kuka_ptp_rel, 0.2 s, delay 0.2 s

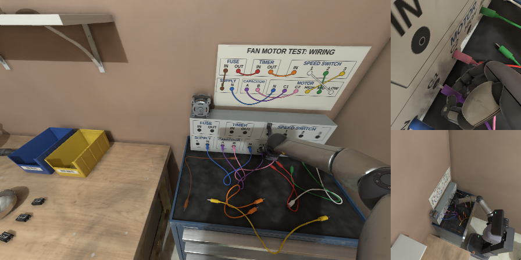R joints 115 36 36 75 94 43 -35, 661 -258 1001, 55 42 -72, 4 -87 -48, 2, tips 14 29 90, 15 48 92, 5 38 52, -8 36 47. Torso joints 843. Base. Head 6 38. Camera 137 7 1529, 78 8 -61, 10 -100 0

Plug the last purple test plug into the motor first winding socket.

PTP_REL {A1 0.32, A2 -1.00, A3 -1.14, A4 0.42, A5 -2.28, A6 -0.39, A7 2.72}
GRIP(0.0)
